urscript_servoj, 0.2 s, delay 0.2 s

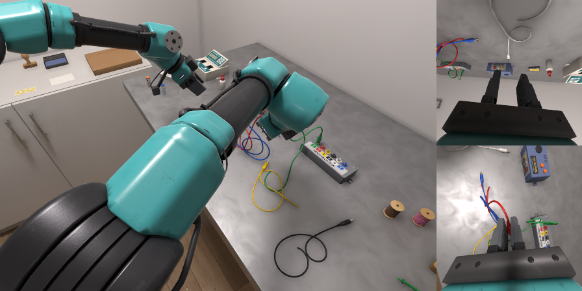R joints -19 63 43 3 49 107, 871 31 157, 37 48 -79, 93 -16 34, 10. L joints 3 47 63 1 36 -36, 850 332 132, 55 -26 -79, 44 90 1, 32. Camera 466 -251 567, 44 55 -72, 78 -63 0
servoj([-0.3367, 1.1052, 0.7484, 0.0588, 0.8636, 1.8723]) # right
rq_move(229) # right
servoj([0.0574, 0.8276, 1.1050, 0.0100, 0.6299, -0.6288]) # left
rq_move(167) # left

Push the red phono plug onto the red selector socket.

servoj([-0.2580, 1.1386, 0.6325, 0.2742, 0.7195, 1.8236]) # right
rq_move(255) # right
